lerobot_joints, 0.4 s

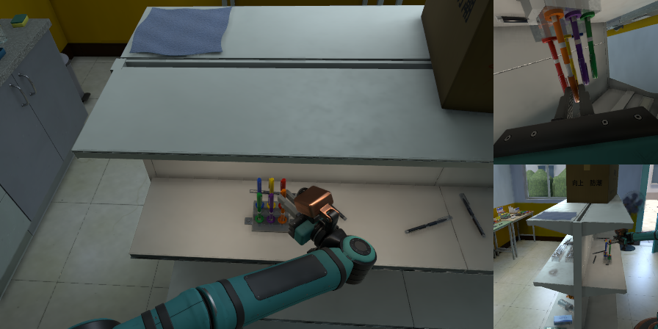R joints 27 -7 117 87 99 -110, 579 -15 152, 29 96 0, -96 29 -1, 12. Base. Camera 69 -292 923, 53 41 -74, 58 -82 -4
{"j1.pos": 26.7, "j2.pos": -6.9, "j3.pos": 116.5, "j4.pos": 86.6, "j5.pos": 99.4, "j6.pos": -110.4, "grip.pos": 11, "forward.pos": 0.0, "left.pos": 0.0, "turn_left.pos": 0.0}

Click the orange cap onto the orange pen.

{"j1.pos": 26.8, "j2.pos": -6.2, "j3.pos": 118.5, "j4.pos": 85.7, "j5.pos": 99.0, "j6.pos": -113.1, "grip.pos": 0, "forward.pos": -0.1, "left.pos": 0.2, "turn_left.pos": 0.0}
